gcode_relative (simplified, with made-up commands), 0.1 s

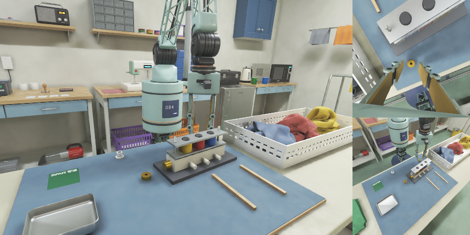R 638 -129 73, 1 0 -100, -55 -84 -1, 52. Base. Camera 1240 -587 354, -83 47 -29, 49 87 3

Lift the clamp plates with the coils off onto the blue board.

G91 G1 X7.4 Y-6.3 Z21.8 A0.2 B0.5 C-6.0 S70.5
